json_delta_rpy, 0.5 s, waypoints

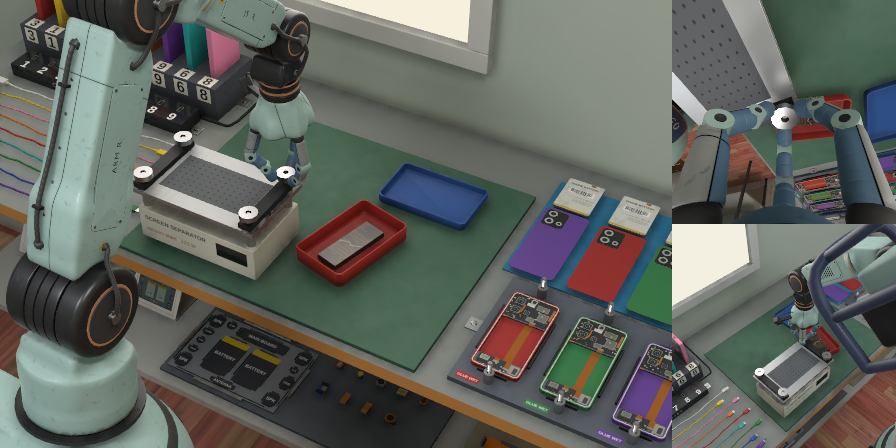R 416 -6 143, 1 0 -100, 63 -78 0, 23, tips 0 -19 146, 18 10 147, -16 10 146. Base. Camera -679 -787 1222, 63 40 -66, 52 -85 -2

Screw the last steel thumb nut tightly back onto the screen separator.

{"arm": {"position": {"x": 0.2, "y": 0.7, "z": -1.1}, "rotation": {"roll": 0.7, "pitch": 0.1, "yaw": -59.4}, "grip": 0.06, "thumb": {"thumb_x": 1.0, "thumb_y": 11.9, "thumb_z": -5.0}, "index": {"index_x": -18.5, "index_y": -8.6, "index_z": -9.7}, "middle": {"middle_x": 15.6, "middle_y": -7.9, "middle_z": -7.8}}, "base": {"forward": 0.0, "left": -0.1, "turn_left": 0.0}}
